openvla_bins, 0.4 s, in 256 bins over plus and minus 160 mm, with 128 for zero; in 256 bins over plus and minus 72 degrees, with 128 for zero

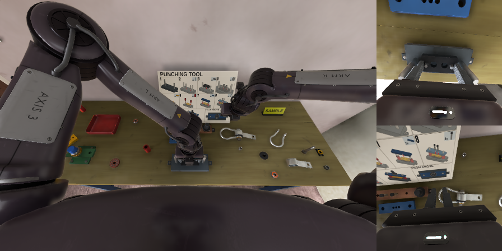R 198 -54 629, 0 13 99, 100 0 0, 16. L 8 164 601, 3 55 83, 100 -1 -3, 77. Base. Head 0 57. Camera 652, 0 -54 -84

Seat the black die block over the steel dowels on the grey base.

128 128 128 128 128 128 36 127 130 130 128 126 130 179 128 128 128 128 128
